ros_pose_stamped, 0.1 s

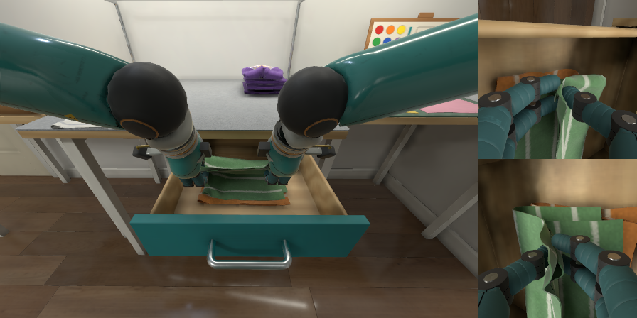R 504 -80 720, 53 -1 -85, -85 1 -53, 0, tips 0 -9 146, 12 3 147, -12 3 148. L 496 89 726, 54 -1 -84, 84 0 54, 0, tips 0 11 145, 12 -6 146, -12 -5 147. Base. Head 0 35. Camera 190 0 976, 82 0 -57, 0 -100 0
right_pose: {position: {x: 0.5043, y: -0.0804, z: 0.7198}, orientation: {x: -0.676, y: 0.683, z: -0.197, w: 0.195}}
right_gripper: {position: 0.0000}
right_thumb: {thumb_x: 0.0000, thumb_y: -0.0094, thumb_z: 0.1462}
right_index: {index_x: 0.0115, index_y: 0.0029, index_z: 0.1473}
right_middle: {middle_x: -0.0115, middle_y: 0.0030, middle_z: 0.1478}
left_pose: {position: {x: 0.4956, y: 0.0888, z: 0.7263}, orientation: {x: 0.679, y: 0.677, z: 0.199, w: 0.203}}
left_gripper: {position: 0.0000}
left_thumb: {thumb_x: 0.0000, thumb_y: 0.0114, thumb_z: 0.1449}
left_index: {index_x: 0.0115, index_y: -0.0056, index_z: 0.1464}
left_middle: {middle_x: -0.0115, middle_y: -0.0053, middle_z: 0.1470}
base: {forward: 0.0000, left: 0.0000, turn_left: 0.000}
head: {pan: 0.000, tilt: 0.612}

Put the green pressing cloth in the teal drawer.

right_pose: {position: {x: 0.4993, y: -0.0802, z: 0.7109}, orientation: {x: -0.674, y: 0.681, z: -0.204, w: 0.201}}
right_thumb: {thumb_x: 0.0000, thumb_y: 0.0083, thumb_z: 0.1376}
right_index: {index_x: 0.0115, index_y: -0.0106, index_z: 0.1408}
right_middle: {middle_x: -0.0115, middle_y: -0.0122, middle_z: 0.1406}
left_pose: {position: {x: 0.4897, y: 0.0899, z: 0.7171}, orientation: {x: 0.678, y: 0.675, z: 0.204, w: 0.207}}
left_thumb: {thumb_x: 0.0000, thumb_y: -0.0039, thumb_z: 0.1378}
left_index: {index_x: 0.0115, index_y: 0.0065, index_z: 0.1407}
left_middle: {middle_x: -0.0115, middle_y: 0.0070, middle_z: 0.1406}
